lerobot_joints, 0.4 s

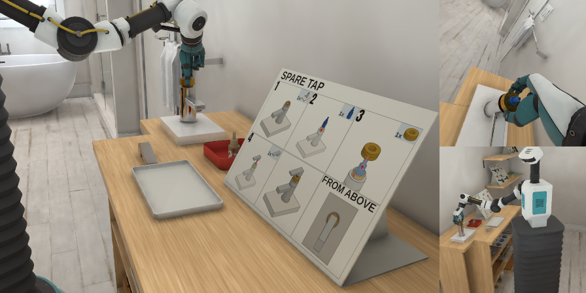R joints 45 29 63 52 -89 -53, 581 -400 1016, -1 0 -100, 71 70 0, 40, tips 14 19 124, 24 75 125, 6 74 125, -10 40 63, -21 40 56. Torso joints 455. Base. Camera -375 -1354 1286, 71 61 -34, 65 -76 0
{"j1.pos": 45.0, "j2.pos": 29.5, "j3.pos": 62.8, "j4.pos": 52.4, "j5.pos": -89.1, "j6.pos": -53.0, "grip.pos": 42, "thumb_x.pos": 14.3, "thumb_y.pos": 19.2, "thumb_z.pos": 124.1, "index_x.pos": 24.2, "index_y.pos": 74.6, "index_z.pos": 125.2, "middle_x.pos": 5.9, "middle_y.pos": 74.2, "middle_z.pos": 125.2, "ring_x.pos": -10.1, "ring_y.pos": 40.1, "ring_z.pos": 62.9, "little_x.pos": -21.0, "little_y.pos": 39.6, "little_z.pos": 56.4, "t1.pos": 455.0, "forward.pos": 0.0, "left.pos": 0.0, "turn_left.pos": 0.0}

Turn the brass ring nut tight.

{"j1.pos": 32.1, "j2.pos": 25.3, "j3.pos": 83.1, "j4.pos": 26.5, "j5.pos": -79.1, "j6.pos": -4.4, "grip.pos": 27, "thumb_x.pos": 16.6, "thumb_y.pos": 32.1, "thumb_z.pos": 122.2, "index_x.pos": 22.4, "index_y.pos": 66.1, "index_z.pos": 124.3, "middle_x.pos": 5.9, "middle_y.pos": 65.8, "middle_z.pos": 123.3, "ring_x.pos": -10.1, "ring_y.pos": 40.2, "ring_z.pos": 59.0, "little_x.pos": -20.9, "little_y.pos": 40.1, "little_z.pos": 53.1, "t1.pos": 455.1, "forward.pos": 0.0, "left.pos": -0.1, "turn_left.pos": 0.0}
